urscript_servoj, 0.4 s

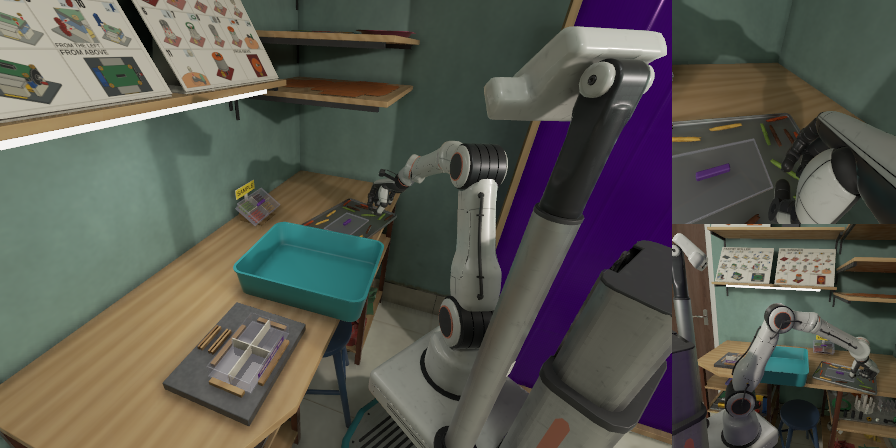R joints 32 19 97 28 38 -38, 681 -246 46, 13 29 -95, 91 -40 1, 3, tips 24 49 154, 26 85 157, 9 61 105, -14 57 94, -30 55 85. Torso joints 316. Base. Camera -177 585 652, 69 -52 -49, -58 -81 4
servoj([0.5560, 0.3239, 1.6963, 0.4877, 0.6695, -0.6671])
rq_move(250)
set_thumb([0.024, 0.049, 0.154])
set_index([0.026, 0.085, 0.157])
set_middle([0.009, 0.061, 0.105])
set_ring([-0.014, 0.057, 0.094])
set_little([-0.030, 0.055, 0.085])
set_torso([0.316])
set_base([0.000, 0.000, 0.0000])

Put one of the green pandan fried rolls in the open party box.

servoj([0.5732, 0.4315, 1.5990, 0.4943, 0.6091, -0.4927])
set_index([0.026, 0.084, 0.157])
set_middle([0.009, 0.062, 0.105])
set_little([-0.030, 0.056, 0.085])
